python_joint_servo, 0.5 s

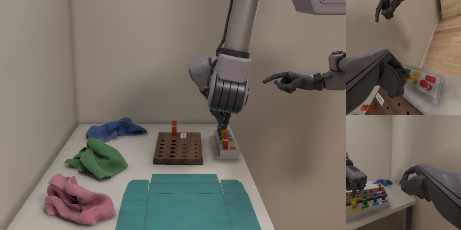R joints 22 -7 67 72 -72 -51, 532 39 174, -15 77 -63, 64 56 53, 0, tips 32 78 94, 26 110 122, 5 40 64, -11 38 59, -27 36 54. L joints -12 11 112 33 -70 -38, 387 248 98, 0 0 -100, -76 65 0, 0, tips 21 -44 81, 21 -50 125, 5 -44 75, -11 -40 66, -27 -37 59. Torso joints 707. Base. Camera -1130 428 533, 97 -1 -25, -1 -100 0
right.servo_j([0.391, -0.126, 1.172, 1.264, -1.255, -0.892])
right.gripper.move(0.000)
right.move_thumb(0.032, 0.078, 0.094)
right.move_index(0.026, 0.110, 0.122)
right.move_middle(0.005, 0.040, 0.064)
right.move_ring(-0.011, 0.038, 0.059)
right.move_little(-0.027, 0.036, 0.054)
left.servo_j([-0.204, 0.185, 1.956, 0.576, -1.229, -0.668])
left.gripper.move(0.000)
left.move_thumb(0.021, -0.044, 0.081)
left.move_index(0.021, -0.050, 0.125)
left.move_middle(0.005, -0.044, 0.075)
left.move_ring(-0.011, -0.040, 0.066)
left.move_little(-0.027, -0.037, 0.059)
torso.move(0.707)
base.move(0.000, 0.000, 0.000)

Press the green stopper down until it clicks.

right.servo_j([0.391, -0.126, 1.171, 1.265, -1.255, -0.893])
right.move_index(0.026, 0.110, 0.121)
right.move_ring(-0.011, 0.037, 0.059)
right.move_little(-0.027, 0.037, 0.054)
left.servo_j([-0.074, 0.164, 1.858, 0.563, -1.268, -0.677])
left.move_index(0.021, -0.048, 0.125)
left.move_middle(0.005, -0.043, 0.075)
